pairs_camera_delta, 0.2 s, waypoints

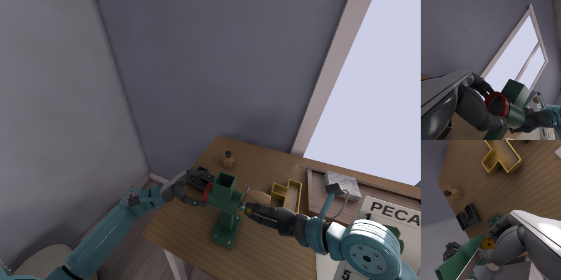R 107 179 426, -91 -24 34, 15 58 80, 23, tips 16 27 124, 21 65 125, 4 64 124. L -10 148 467, 91 24 -35, -40 78 -49, 53, tips 16 -12 124, 21 -80 125, 4 -80 125. Base. Head 27 36. Camera 543, 0 -81 -58

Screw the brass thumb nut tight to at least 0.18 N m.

R: position x=+0 y=-1 z=+1 rotation rx=+0.2 ry=+0.0 rz=+0.0 grip=-15 thumb thumb_x=+2 thumb_y=+6 thumb_z=-1 index index_x=+0 index_y=-4 index_z=+0 middle middle_x=+0 middle_y=-1 middle_z=+0 | L: position x=+2 y=+0 z=+0 rotation rx=-0.5 ry=-0.1 rz=+0.2 grip=-15 thumb thumb_x=+0 thumb_y=-20 thumb_z=-3 index index_x=+0 index_y=+12 index_z=-1 middle middle_x=+1 middle_y=+8 middle_z=-1 | base forward=+0 left=+0 turn_left=+0.0
